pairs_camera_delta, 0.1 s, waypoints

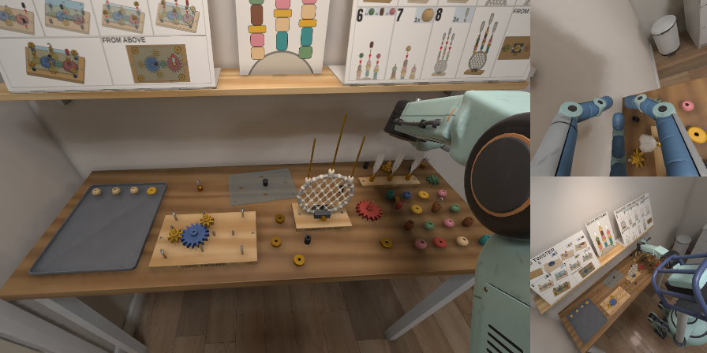R 501 -107 658, 76 5 64, -24 95 21, 21, tips 0 -18 146, 16 9 147, -16 9 146. Base. Head -3 42. Camera 518, 0 -74 -67

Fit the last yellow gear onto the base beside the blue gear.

position x=+20 y=-5 z=+36 rotation rx=-2.7 ry=+2.2 rz=-0.5 grip=+1 thumb thumb_x=+0 thumb_y=+0 thumb_z=+0 index index_x=+0 index_y=+0 index_z=+0 middle middle_x=+0 middle_y=+0 middle_z=+0 | base forward=+0 left=+0 turn_left=+0.0 | head pan=-0.2 tilt=+0.0
